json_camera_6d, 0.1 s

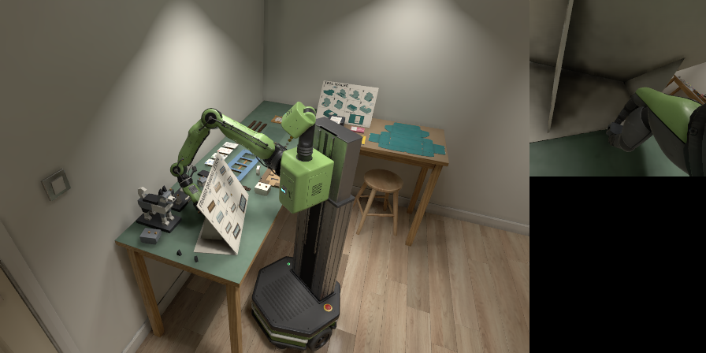R -309 159 1566, 5 84 55, 72 35 -60, 9, tips 15 30 124, 15 64 126, 6 44 67, -10 41 59. Base. Camera 1072, 2 -82 -57
{"arm": {"position": [-0.309, 0.159, 1.566], "rotation": [0.690, -0.423, 0.588, 0.723, 0.351, -0.596], "gripper": 0.009, "thumb": [0.015, 0.030, 0.124], "index": [0.015, 0.064, 0.126], "middle": [0.006, 0.044, 0.067], "ring": [-0.010, 0.041, 0.059]}, "base": [0.000, 0.000, 0.000]}

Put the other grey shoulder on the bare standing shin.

{"arm": {"position": [-0.309, 0.157, 1.565], "rotation": [0.690, -0.423, 0.587, 0.723, 0.351, -0.595], "gripper": 0.000, "thumb": [0.015, 0.035, 0.123], "index": [0.015, 0.058, 0.124], "middle": [0.006, 0.044, 0.068], "ring": [-0.010, 0.041, 0.059]}, "base": [0.000, 0.000, 0.000]}
